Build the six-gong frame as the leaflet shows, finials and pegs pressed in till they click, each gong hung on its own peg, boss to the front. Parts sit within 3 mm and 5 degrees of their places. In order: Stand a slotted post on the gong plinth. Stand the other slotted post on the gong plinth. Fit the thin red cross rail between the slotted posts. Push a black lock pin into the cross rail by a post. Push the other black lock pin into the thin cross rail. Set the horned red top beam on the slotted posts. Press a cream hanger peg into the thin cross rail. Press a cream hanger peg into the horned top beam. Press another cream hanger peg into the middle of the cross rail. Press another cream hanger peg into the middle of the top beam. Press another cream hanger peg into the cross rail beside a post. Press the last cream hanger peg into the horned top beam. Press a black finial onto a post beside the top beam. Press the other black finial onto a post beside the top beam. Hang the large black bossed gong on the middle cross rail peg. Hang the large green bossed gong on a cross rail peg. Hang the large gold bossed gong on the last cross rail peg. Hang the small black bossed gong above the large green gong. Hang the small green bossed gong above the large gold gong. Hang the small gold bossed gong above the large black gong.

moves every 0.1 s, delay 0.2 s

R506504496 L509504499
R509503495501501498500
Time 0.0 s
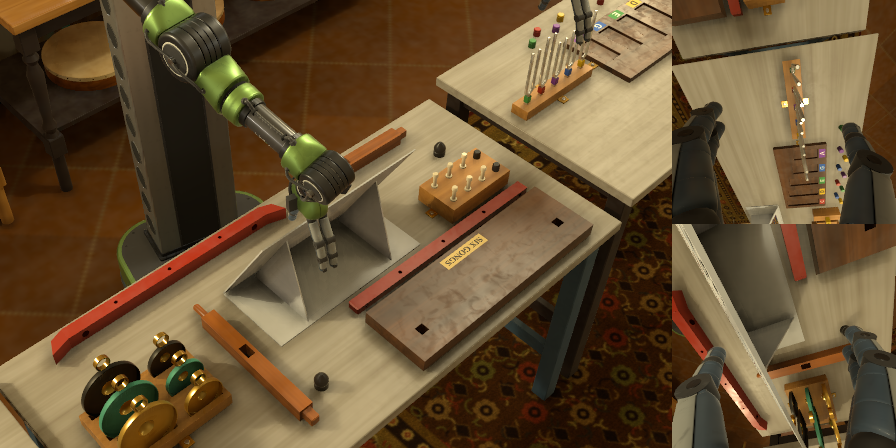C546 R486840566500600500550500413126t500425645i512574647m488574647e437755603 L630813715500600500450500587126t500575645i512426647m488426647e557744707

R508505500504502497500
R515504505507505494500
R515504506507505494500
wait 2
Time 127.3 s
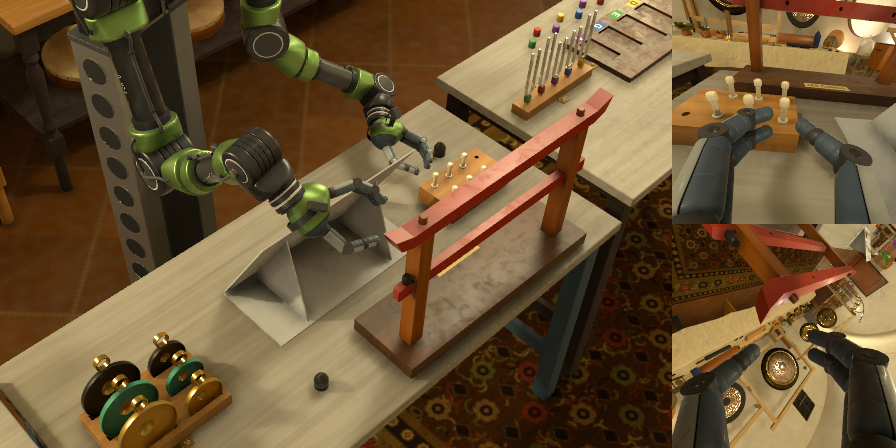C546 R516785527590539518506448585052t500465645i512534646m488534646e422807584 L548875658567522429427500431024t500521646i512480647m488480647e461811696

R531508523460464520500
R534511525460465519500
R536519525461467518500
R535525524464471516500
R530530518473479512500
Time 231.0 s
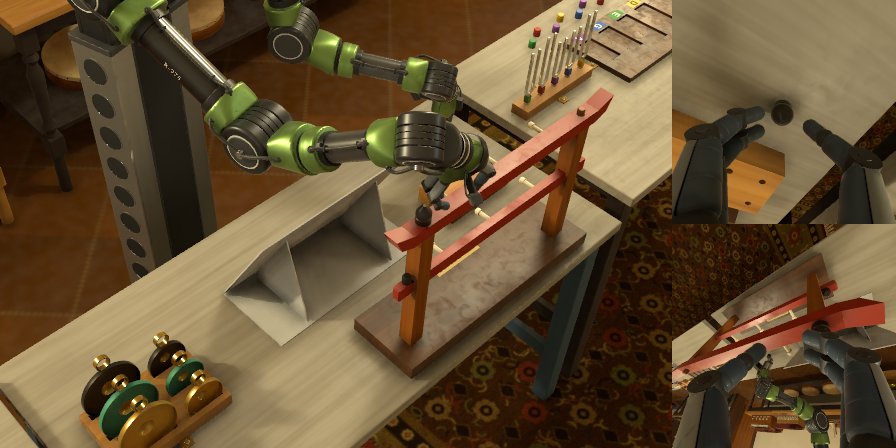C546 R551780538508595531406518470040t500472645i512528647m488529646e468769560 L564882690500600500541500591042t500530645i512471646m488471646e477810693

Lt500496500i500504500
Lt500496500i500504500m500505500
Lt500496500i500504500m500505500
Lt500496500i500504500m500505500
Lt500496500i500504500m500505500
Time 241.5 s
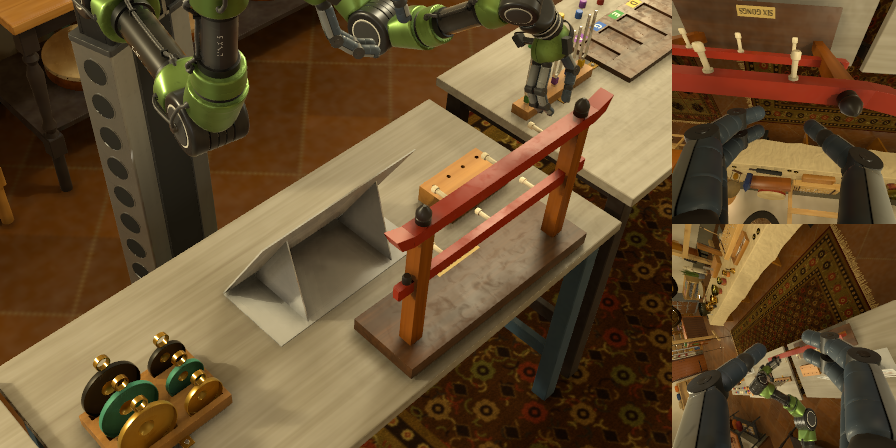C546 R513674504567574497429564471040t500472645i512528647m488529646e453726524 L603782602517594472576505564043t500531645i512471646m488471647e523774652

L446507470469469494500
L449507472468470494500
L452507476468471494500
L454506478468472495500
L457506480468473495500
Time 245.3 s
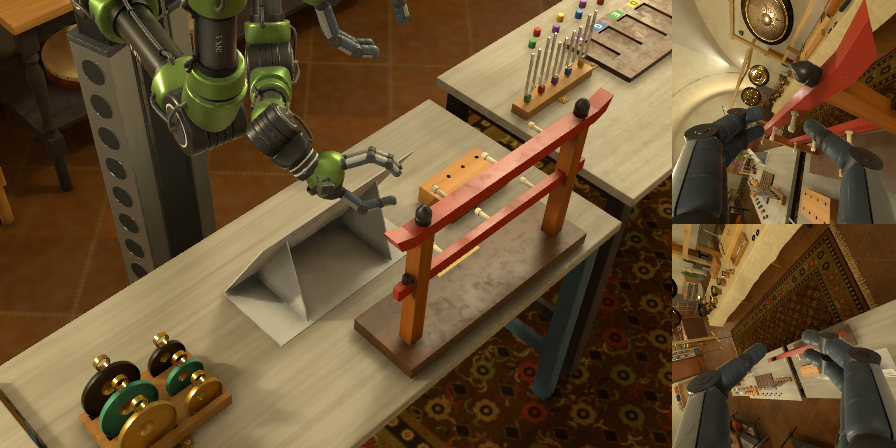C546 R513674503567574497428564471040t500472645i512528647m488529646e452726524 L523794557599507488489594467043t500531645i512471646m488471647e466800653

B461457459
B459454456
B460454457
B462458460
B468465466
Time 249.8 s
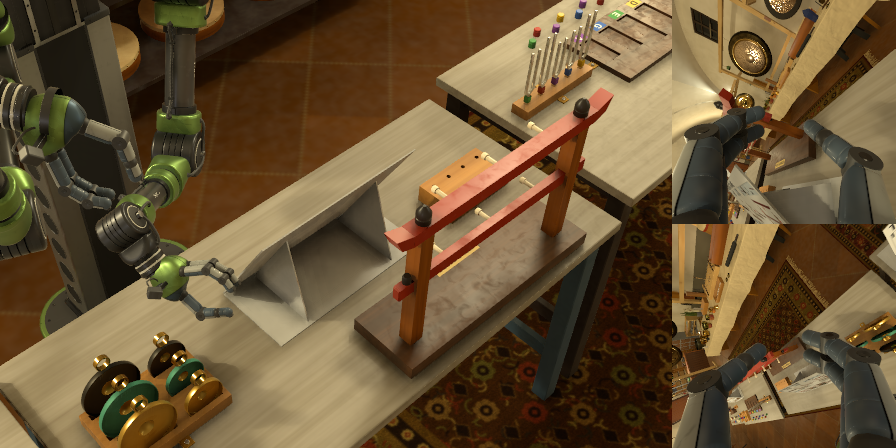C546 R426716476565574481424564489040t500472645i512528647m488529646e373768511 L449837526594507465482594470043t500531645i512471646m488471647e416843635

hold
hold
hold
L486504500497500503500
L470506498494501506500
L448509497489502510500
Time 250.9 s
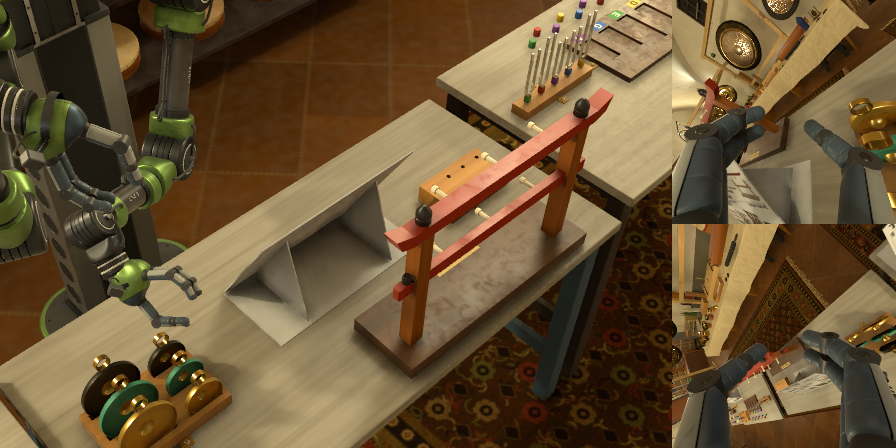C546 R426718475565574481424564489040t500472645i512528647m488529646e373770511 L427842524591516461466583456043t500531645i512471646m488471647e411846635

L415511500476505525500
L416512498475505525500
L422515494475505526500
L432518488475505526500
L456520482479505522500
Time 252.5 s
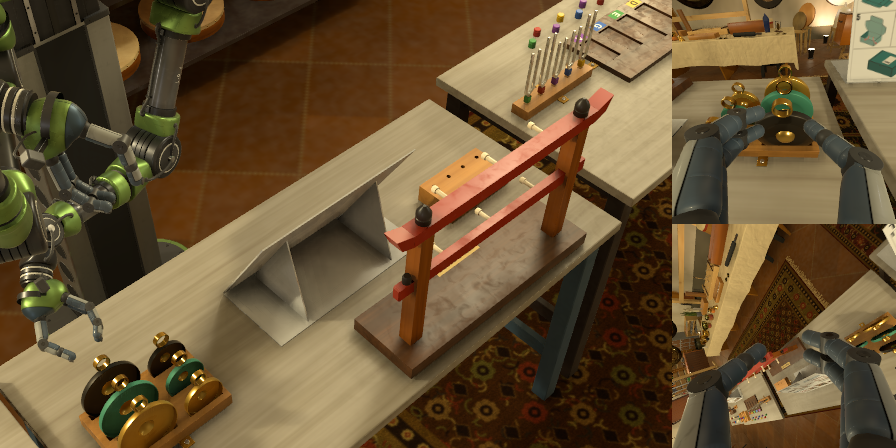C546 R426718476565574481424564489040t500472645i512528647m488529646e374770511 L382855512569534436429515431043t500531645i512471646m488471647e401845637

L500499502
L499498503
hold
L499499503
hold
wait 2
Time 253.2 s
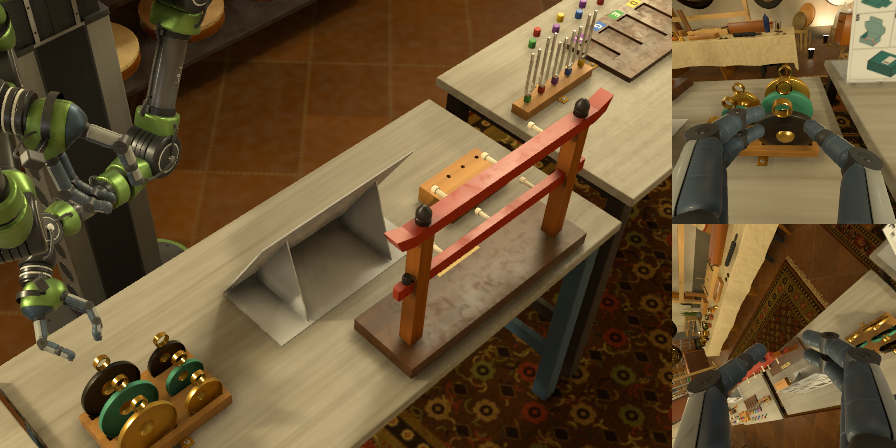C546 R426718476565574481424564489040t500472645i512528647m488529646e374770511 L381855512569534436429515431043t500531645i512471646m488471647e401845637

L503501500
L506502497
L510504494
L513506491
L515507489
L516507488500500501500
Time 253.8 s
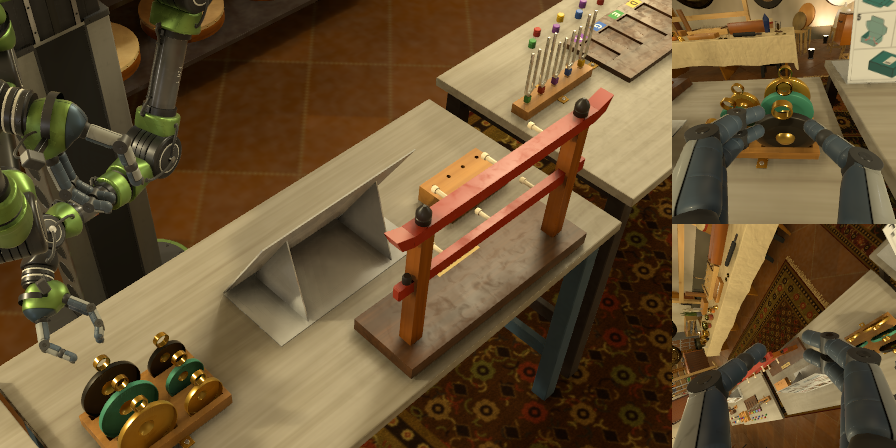C546 R426718476565574481424564489040t500472645i512528647m488529646e374770511 L383855511569534436429515431043t500531645i512471646m488471647e401845637

L515506488
L515506489
L511505493
hold
hold
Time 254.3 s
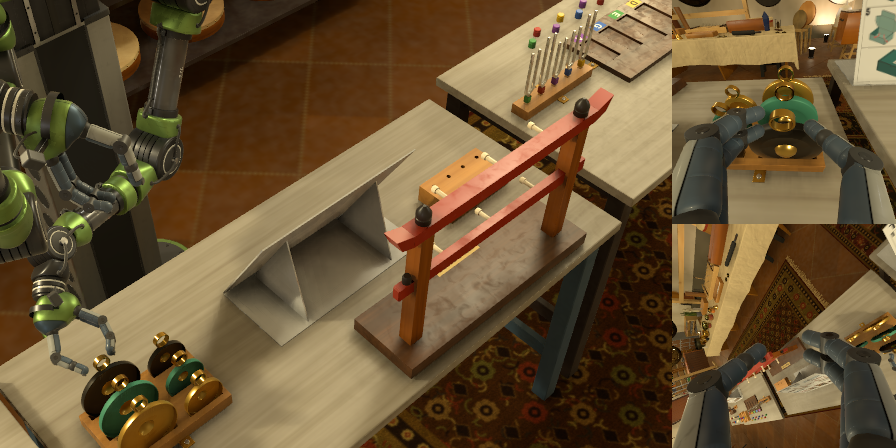C546 R426718475565574481424564489040t500472645i512528647m488529646e374770511 L388858506569535436429515431043t500531645i512471646m488471647e402844634

Lt500496500i500503500m500504500
Lt500495500i500504500m500505500
Li500504500m500505500
Lt500495500i500504500m500505500
Lt500495500i500504500m500505500
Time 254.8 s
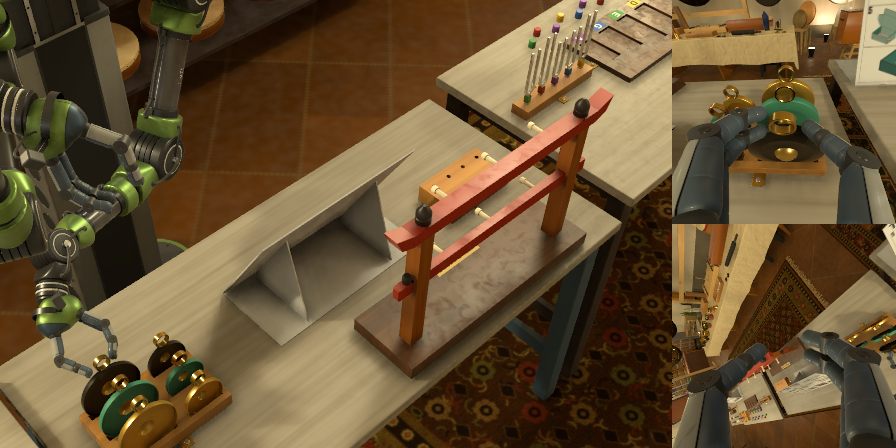C546 R426718476565574481424564489040t500472645i512528647m488529646e374770511 L389859505569535436429515431038t500528645i512473646m488473647e403844634

Lt500495500i500504500m500505500
Lt500495500i500504500m500505500
Lt500495500i500504500m500505500
Lt500501500i500504501m500500499
Lt500497499i500501500m500503499
Lt500491496i500505498m500508497
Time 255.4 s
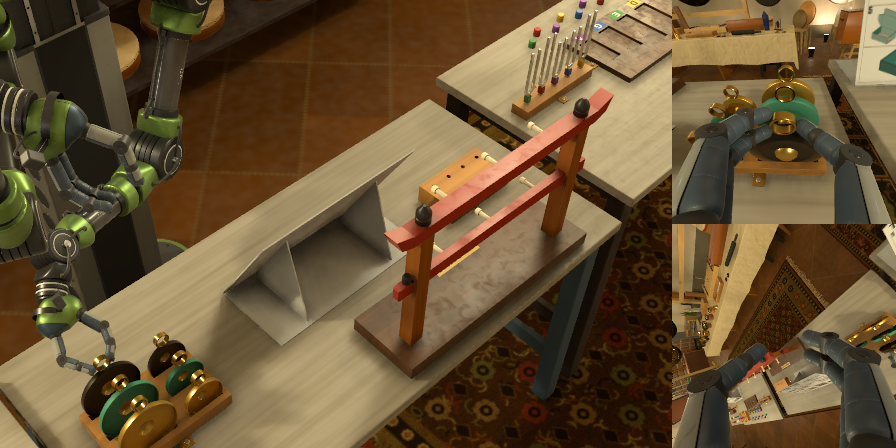C546 R426718476565574481424564489040t500472645i512528647m488529646e374770511 L389859505569535436429515431025t500521646i512479646m488480647e403844634

Lt500484494i500509496m500512496
Lt500488496i500508497m500510497
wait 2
L500494502
L500487502
L500478501
L501471502t500488496i500508498m500511497
L501466502t500486495i500510497m500512496
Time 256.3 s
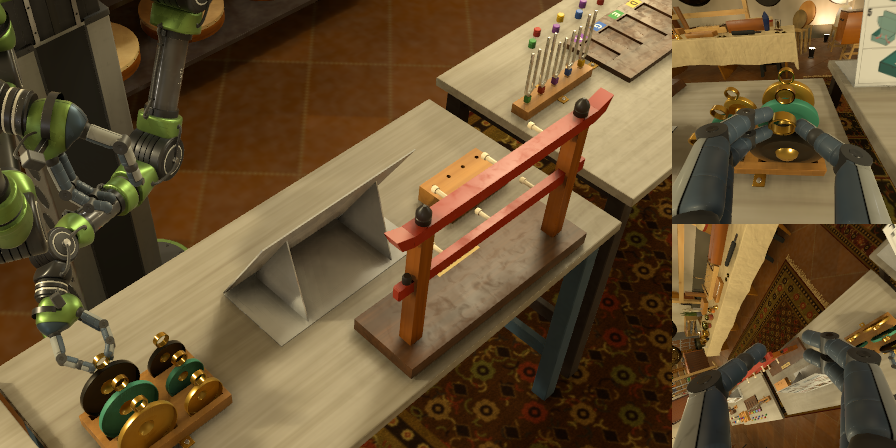C546 R426718475565574481424564489040t500472645i512528647m488529646e374770511 L389857505569535436429515431023t500520645i512480646m488480646e403844634

L503462503t500485494i500511496m500514495
L509455507500501500500
L518448511499502501500t500486495
L530442518499503501500
L541439524498504501500
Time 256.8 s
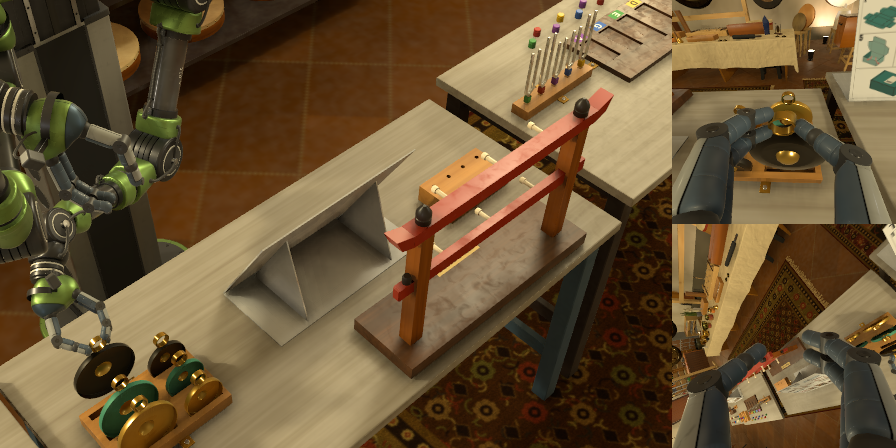C546 R426718475565574481424564489040t500472645i512528647m488529646e374770511 L390845506569535436429515432022t500519644i512481646m488480646e403843633

L551440528498504501500
L557443530497504501500
L562448531497504501500
L564451532497504500500
L567455533498504500500
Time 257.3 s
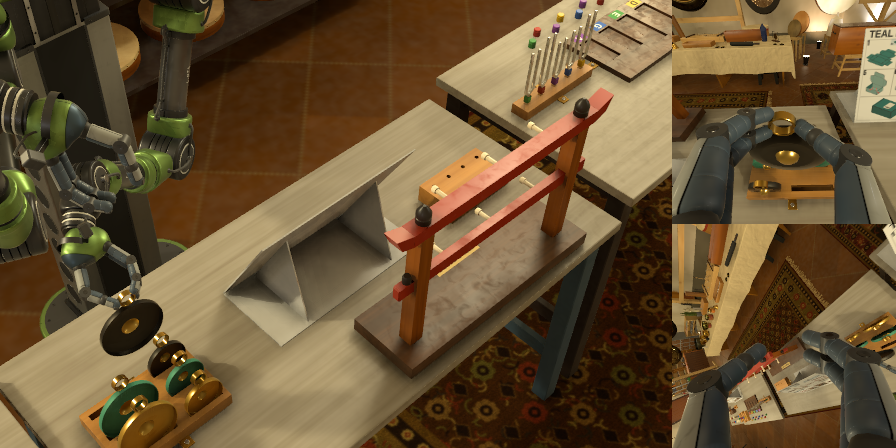C546 R426718476565574481424564489040t500472645i512528647m488529646e374770511 L405822514564535432425512435022t500519645i512481646m488480646e409846636

L569458534498504500500
L571462534498504501500
L573464534498503501500
L574467534499503501500
L575470535499503501500
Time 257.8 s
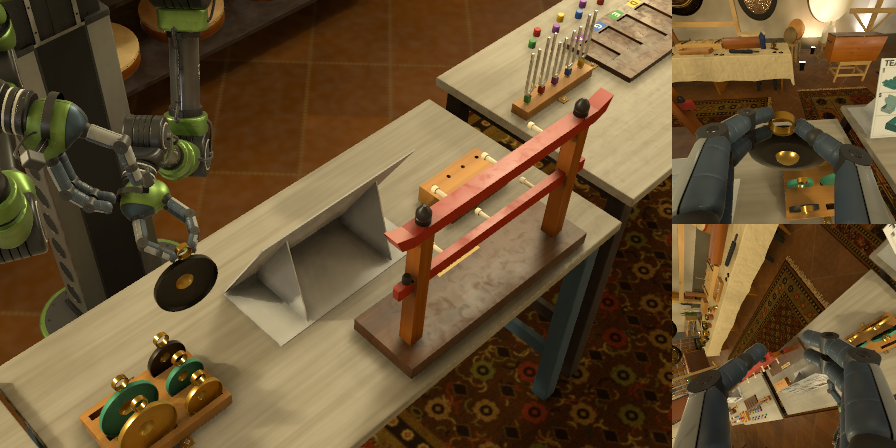C546 R426718475565574481424564489040t500472645i512528647m488529646e373770511 L434802527559533427420509440022t500519645i512481646m488480646e419848639

L575473536
L576475536500502501500
L576478537
L577481538
L577485539501501501500
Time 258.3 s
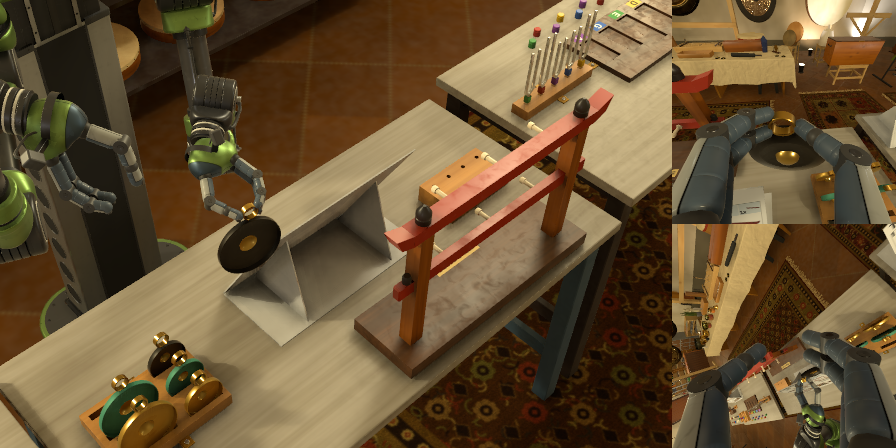C546 R426718475565574481424564489040t500472645i512528647m488529646e373770511 L460792539556533424418508443022t500519645i512481646m488480646e434847638

L578489540
L578493541502500501500
L577496542502499501500
L576501543503498501500
L575505543504498501500
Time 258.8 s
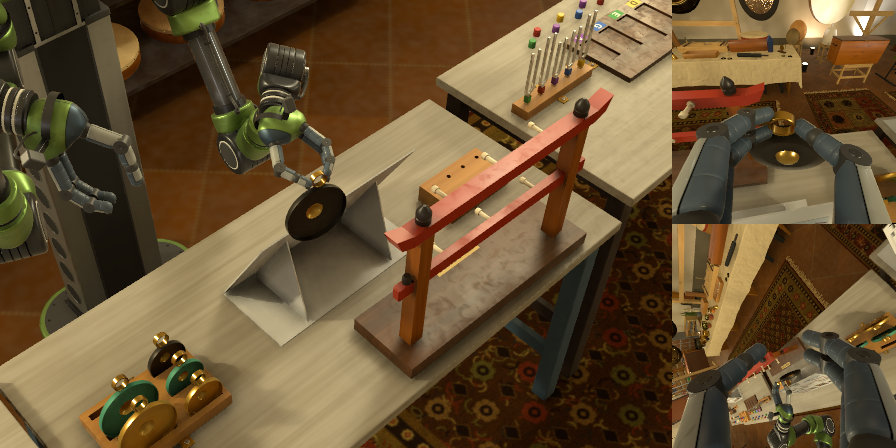C546 R426718475565574481424564489040t500472645i512528647m488529646e373770511 L492786555554535424417507444022t500519645i512481646m488480646e452843640

L574511544504497501500
L572516545504497501500
L570523545505496501500
L567529545505496501500
L564537544506495501500
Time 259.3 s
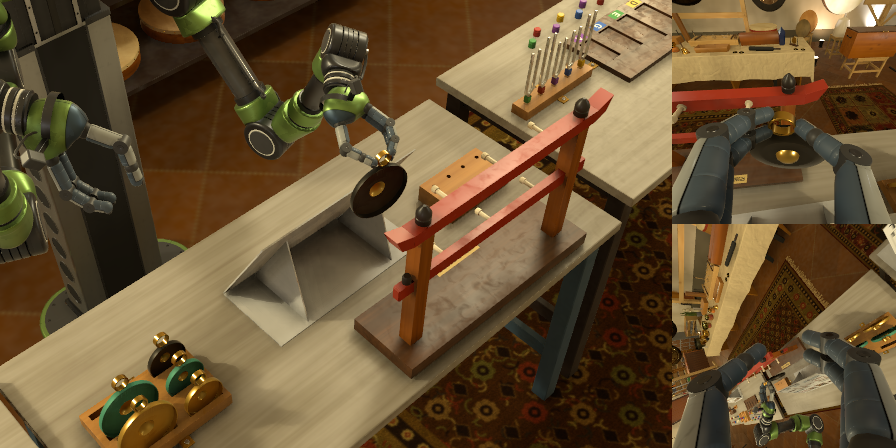C546 R426718475565574481424564489040t500472645i512528647m488529646e373770511 L521789572556540427419509442022t500519645i512481646m488480646e467840648

L561544542506495501500
L557551539506495501500
L553557535505495501500
L549564528505495501500
L545569522505495501500
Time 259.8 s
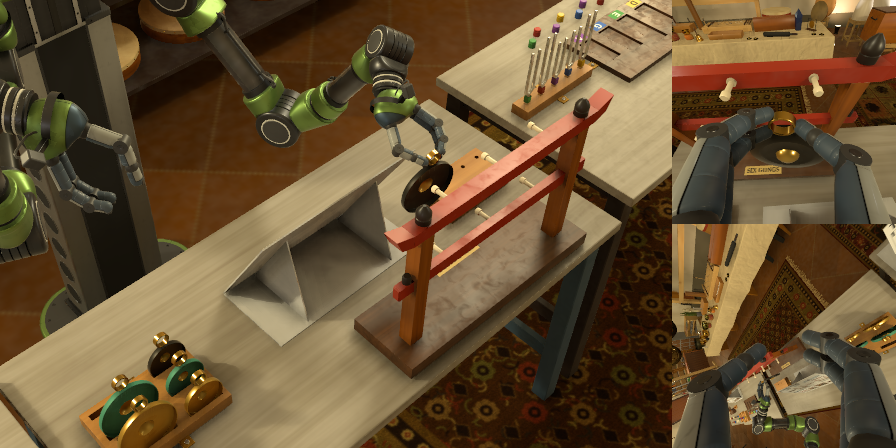C546 R426718476565574481424564489040t500472645i512528647m488529646e373770510 L544803587559545433422512439022t500519645i512481646m488480646e472840658

L540570512504496500500
L534566504503497500500
L527557497502498500500
L521545493
L513529493501499500500
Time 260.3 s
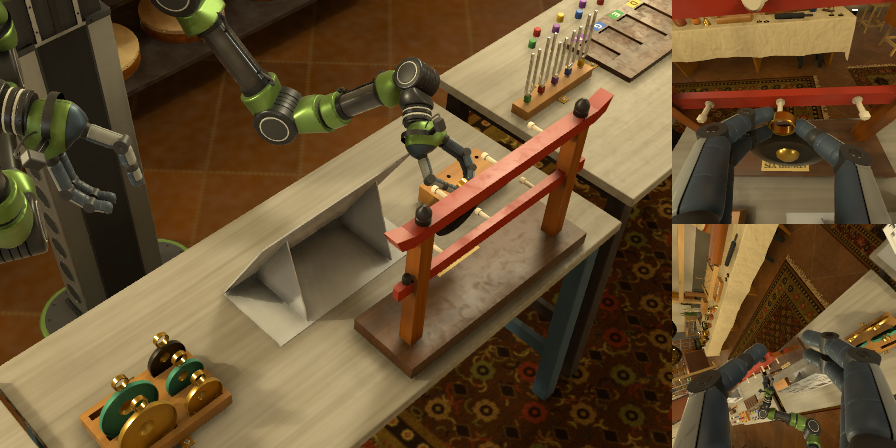C546 R426718475565574481424564489040t500472645i512528647m488529646e373770510 L562831594562550439425515435022t500519645i512481646m488480646e470842663

L508516496
hold
hold
hold
hold
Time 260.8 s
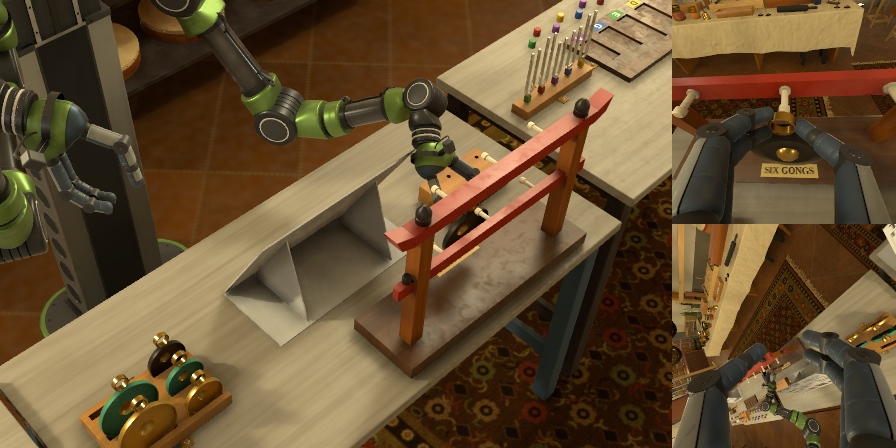C546 R426718475565574481424564489040t500472645i512528647m488529646e373770510 L567840592563550441426515435022t500519645i512481646m488480646e470842662

hold
hold
L500501500
hold
hold
hold
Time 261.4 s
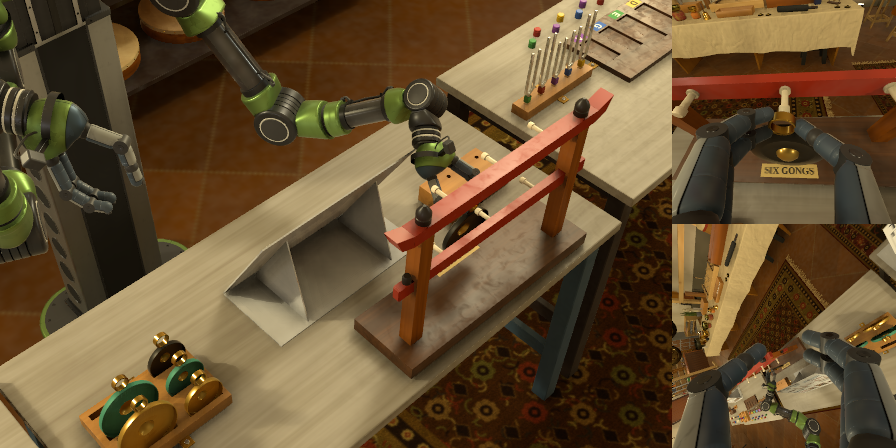C546 R426718475565574481424564489040t500472645i512528647m488529646e373770510 L567840592563551441426515435022t500519645i512481646m488480646e470841662

hold
L501501500501499499500
L502502498501499498500
L505502494500499497500
L508502491498499496500
L511502488496499496500
L513502487494500495500
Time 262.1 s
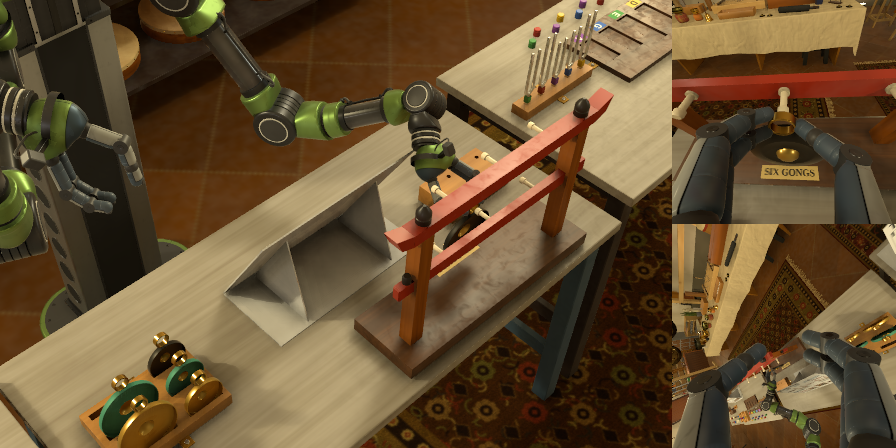C546 R426718475565574481424564489040t500472645i512528647m488529646e373770510 L567841591564550441426517434022t500519645i512481646m488480646e470842661

L512503489494500495500
L509503491495500495500
L506504495
L504505497
L502505499
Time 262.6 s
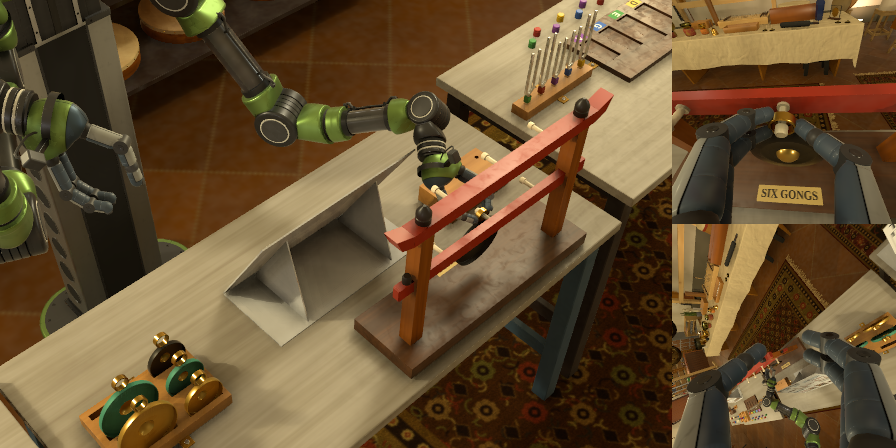C546 R426718475565574481424564489040t500472645i512528647m488529646e373770510 L571841586567543439428517433022t500519645i512481646m488480646e471841660

L502505500
L501504501
hold
L500502501
hold
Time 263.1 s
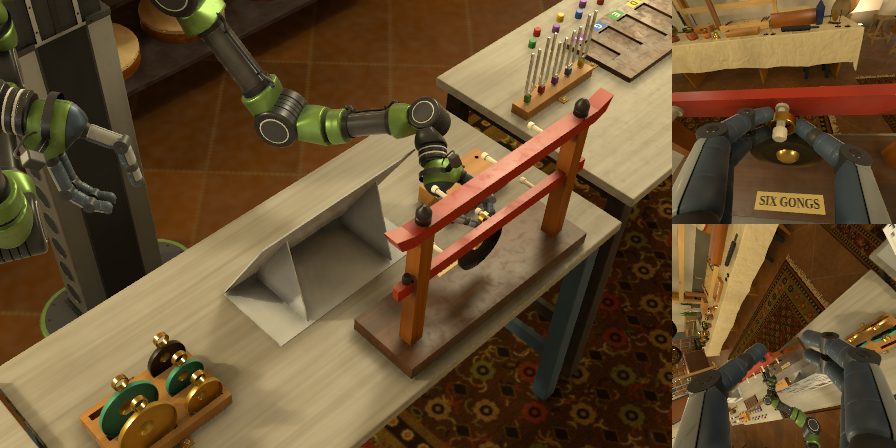C546 R426718475565574481424564489040t500472645i512528647m488529646e373770510 L573843585568540439428518432022t500519645i512481646m488480646e471841660

hold
hold
hold
L500502501
hold
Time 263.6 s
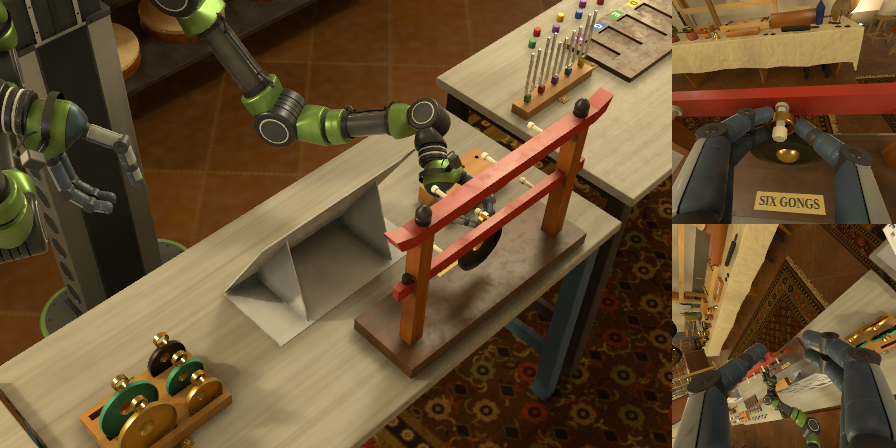C546 R426718475565574481424564489040t500472645i512528647m488529646e373770510 L573843585568540439429518432022t500519645i512481646m488480646e470841660

hold
hold
L501502501t500493498i500506498m500507498
Lt500501500i500501500m500501500
Lt500502500i500499500m500498500
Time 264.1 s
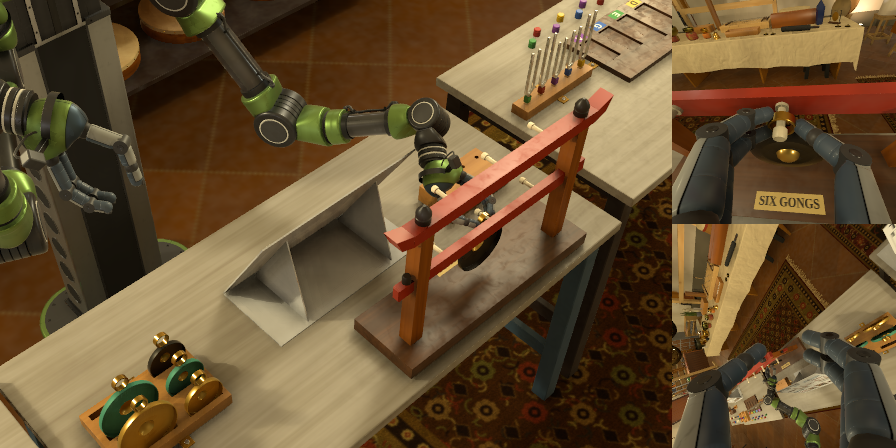C546 R426718475565574481424564489040t500472645i512528647m488529646e373770510 L573843585568540439429518432022t500519645i512481646m488480646e470841660

Lt500503500i500497500m500497500
Lt500503500i500496500m500496500
Lt500507500i500493500m500493500
Li500493500
Li500496501
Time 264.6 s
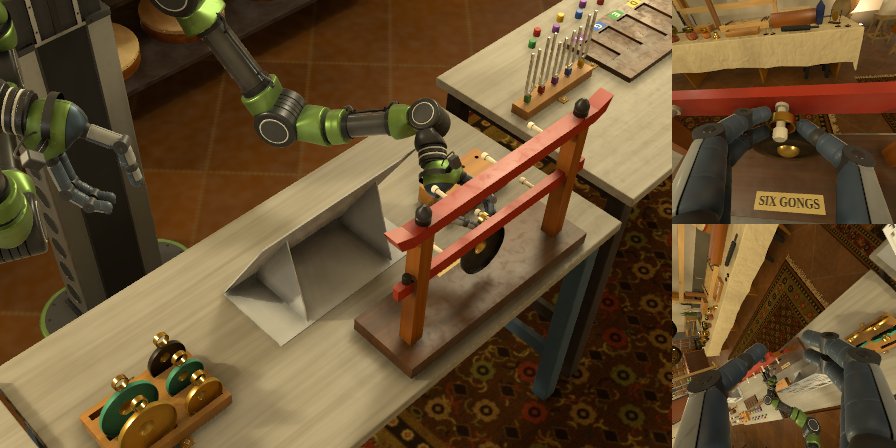C546 R426718475565574481424564489040t500472645i512528647m488529646e373770510 L573843585568540439428518432029t500523645i512477646m488477647e470841660

hold
Lt500501501
L498499503
L494494507
L488488513t500501500i500499500m500499500
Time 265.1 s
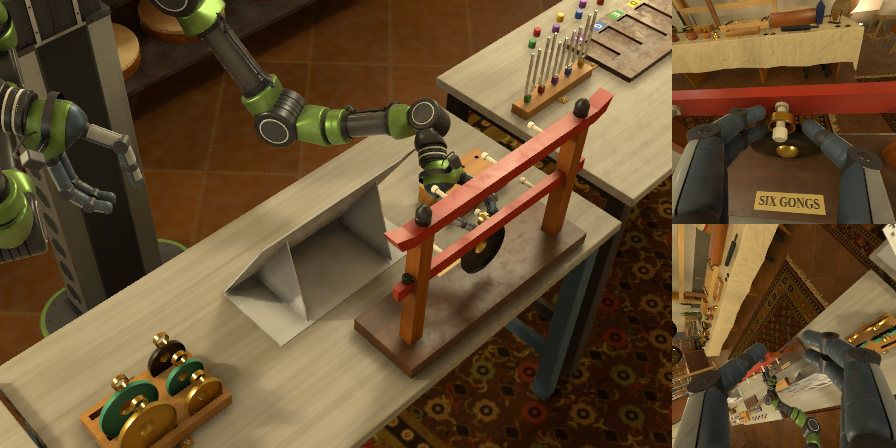C546 R426718475565574481424564489040t500472645i512528647m488529646e373770510 L573843585568540439428518432040t500529645i512472647m488471647e470841660

L481480518501500501500
L471477513502500503500t500501500
L460477501504500505500t500501500
L448480486506501507500
L438482473507501507500
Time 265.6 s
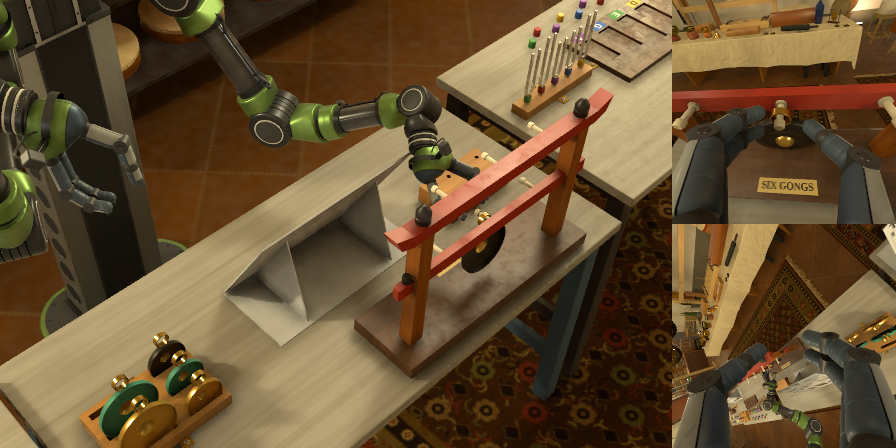C546 R426718476565574481424564489040t500472645i512528647m488529646e373770510 L566837589567542439428517433042t500530646i512471647m488471647e467843662

L432484465507502507500
L429486460506502506500
L429487458505502505500
L428489457505502505500
L428490457505502504500
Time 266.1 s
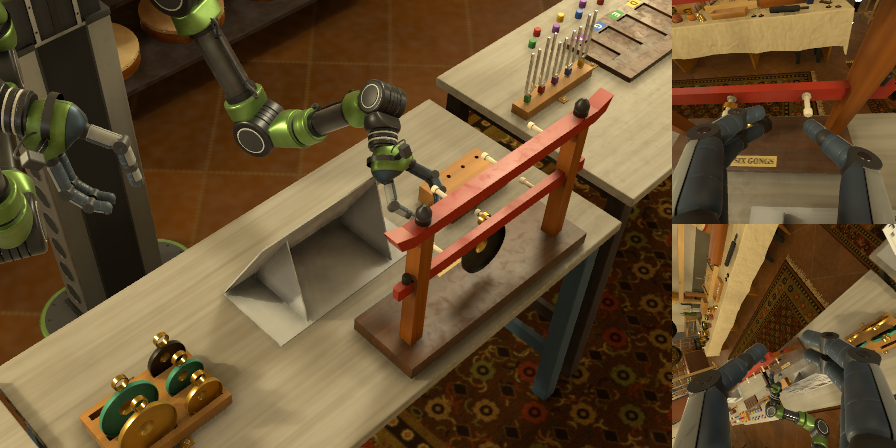C546 R426718475565574481424564489040t500472645i512528647m488529646e373770510 L541830577562553443426517435043t500531646i512471647m488471647e459846658

L428492457504502503500
L428494456504501502500
L428495456503501501500
L428496456503501500500
L427497457502501499500
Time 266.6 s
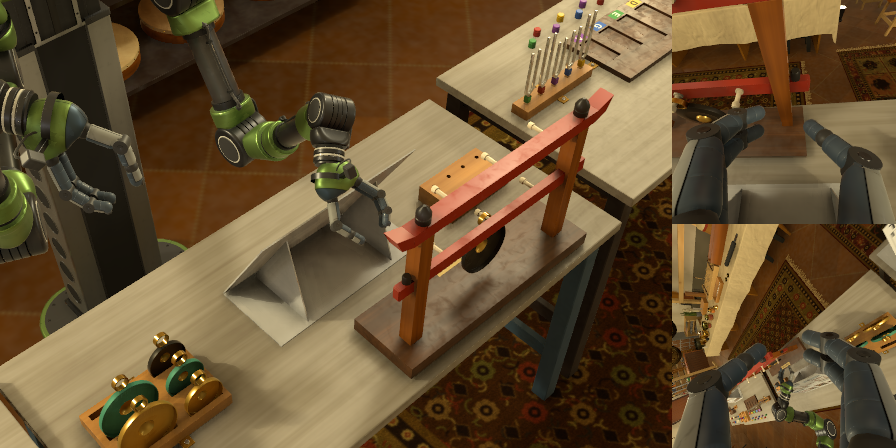C546 R426718475565574481424564489040t500472645i512528647m488529646e373770511 L513827559559559445424518437043t500531646i512471647m488471647e450848650

L426499458502500498500
L425501459501499497500
L425503460500499496500
L424506461499499495500
L424508463497499495500
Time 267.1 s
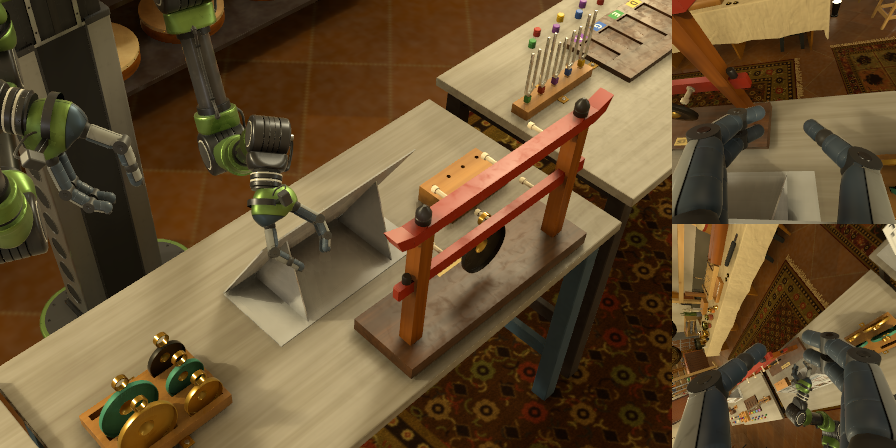C546 R426718475565574481424564489040t500472645i512528647m488529646e373770511 L484826541561560448425522438043t500531646i512471647m488471647e440848643

L423511466496498495500
L422514469495498495500
L421517471494498495500
L420519473494499495500
L420521475493499496500
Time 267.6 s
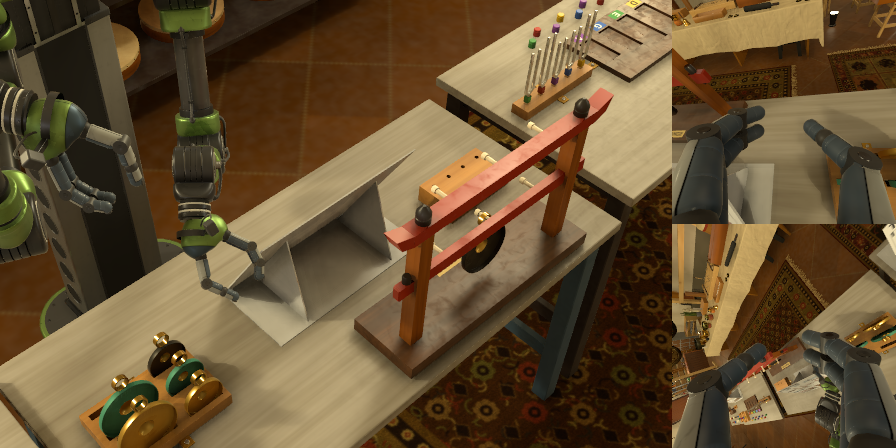C546 R426718475565574481424564489040t500472645i512528647m488529646e373770511 L454829526566554448428524435043t500531646i512471647m488471647e427848639

L421523477493499496500
L421526479493500497500
L422528479493500497500
L422530480494501498500
L425531480494501498500
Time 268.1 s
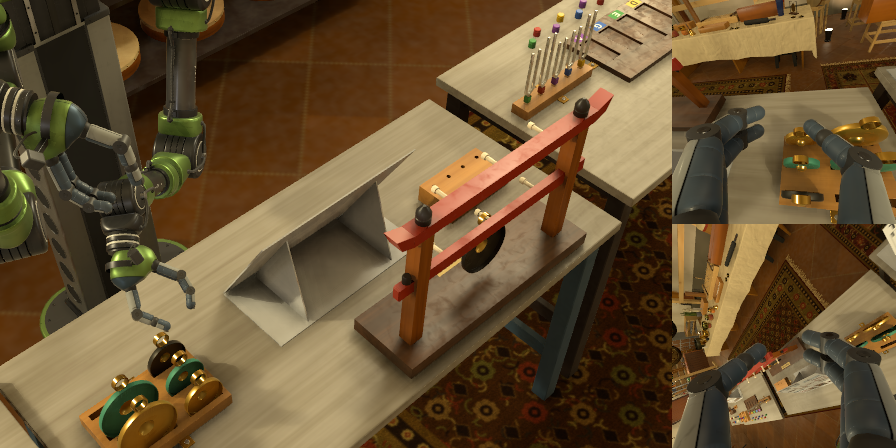C546 R426718475565574481424564489040t500472645i512528647m488529646e373770511 L427837517570546445431523431043t500531646i512471647m488471647e416848638

L429531480494502499500
L440530481494503500500
L454527481494504500500
L471522483494504501500
L489516486
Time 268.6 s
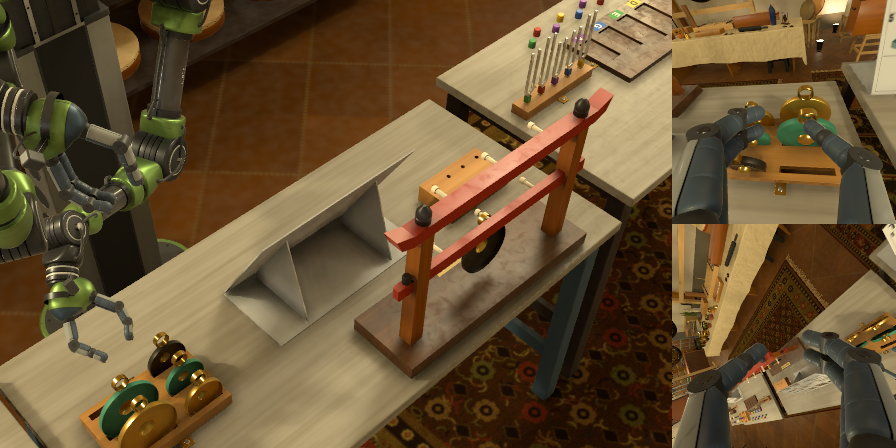C546 R426718475565574481424564489040t500472645i512528647m488529646e374770511 L398848508571539442431520430043t500531646i512471647m488471647e405844633

L500510490
L505506494499502500500
hold
hold
hold
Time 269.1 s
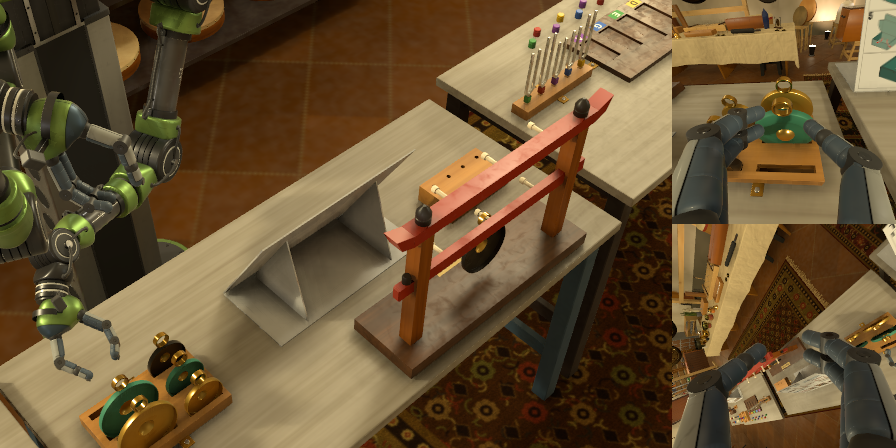C546 R426718475565574481424564489040t500472645i512528647m488529646e374770511 L392855501569537437429516432043t500531646i512471647m488471647e403842630

L501500502
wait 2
L503500501
L506501499
L510502495
L513504492
L514506490
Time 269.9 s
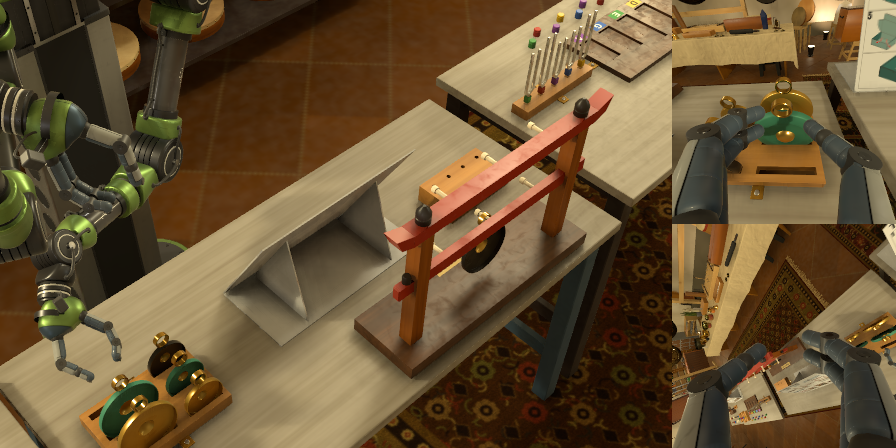C546 R426718476565574481424564489040t500472645i512528647m488529646e374770511 L392855501568536437428516432043t500531646i512471647m488471647e403842630

L515507489
L515507489
L514506489499500501500t500495500i500505500m500505500
L511505493i500506500m500506500
Lt500495500
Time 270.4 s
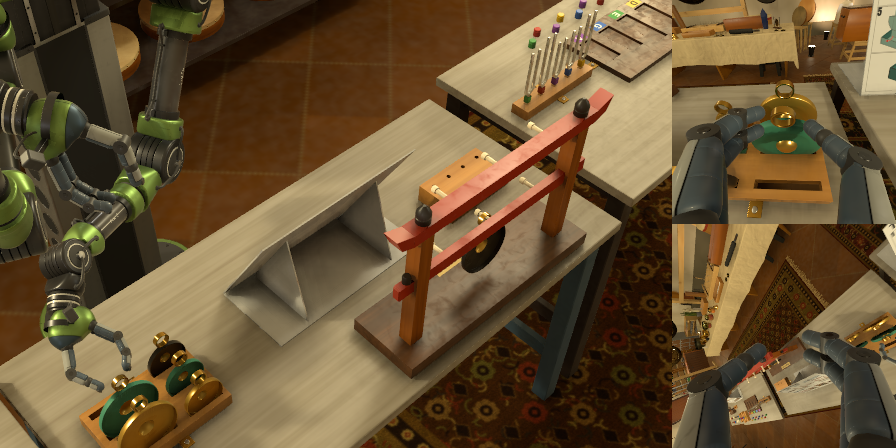C546 R426718475565574481424564489040t500472645i512528647m488529646e374770511 L397857496568536437428516432043t500531646i512471647m488471647e405841628

L503501500500500500500t500495500i500506500m500506500
Lt500495500i500506500m500506500
L501500502t500495500i500506500m500506500
Lt500495500i500506500m500506500
L501500502t500497499i500503499m500503499
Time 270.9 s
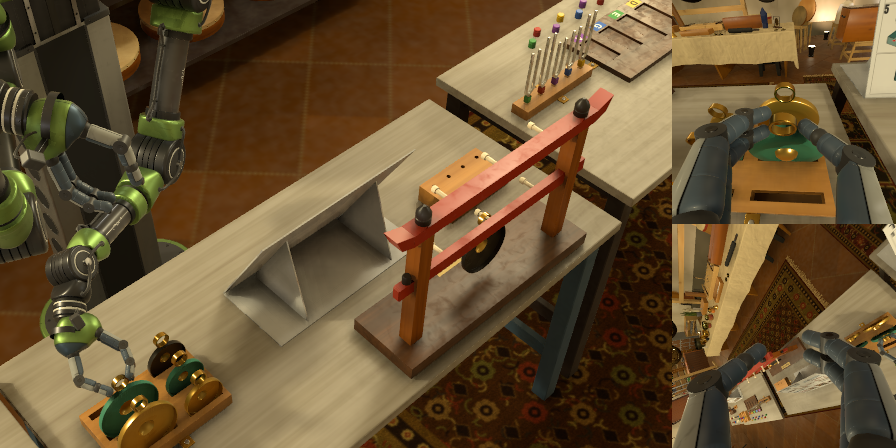C546 R426718476565574481424564489040t500472645i512528647m488529646e374770511 L400858494568537437428515432028t500523646i512479647m488478647e405840626

Lt500491496i500507497m500507497
Lt500485494i500511495m500511495
L501499502t500483493i500513495m500513495
L500494502
L500487502
L500478502t500485495
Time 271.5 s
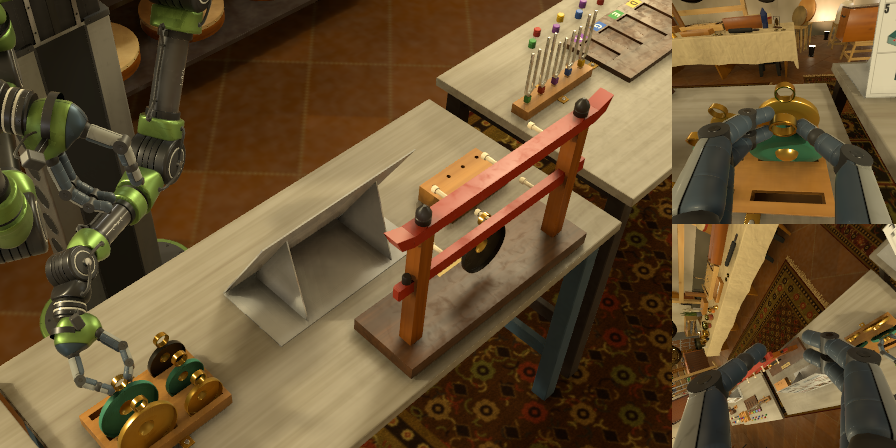C546 R426718475565574481424564489040t500472645i512528647m488529646e374770511 L400858494568536437428515432022t500520645i512481646m488481646e405840626

L501471502
L501465503
L504461505
L511454512500499502500
L521449519500498504500
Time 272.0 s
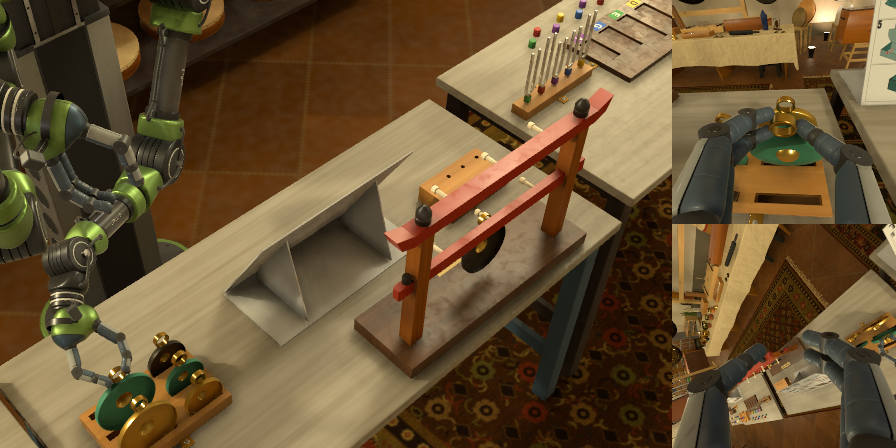C546 R426718475565574481424564489040t500472645i512528647m488529646e374770511 L400851494568536437428515432022t500520645i512481646m488481646e405840626

L535447527499498505500
L549448533499498506500
L561454535499498506500
L570461534499498507500
L577470532500498506500
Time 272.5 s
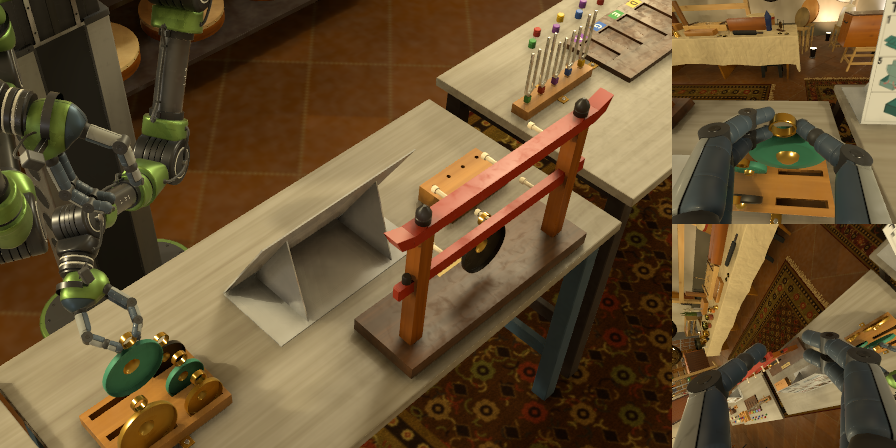C546 R426718475565574481424564489040t500472645i512528647m488529646e374770511 L407834500567539437429512431022t500520645i512481646m488481646e409842628

L581477530500498506500
L583482528500499505500
L584486528501499504500
L585489528501499503500
L585491528501499502500
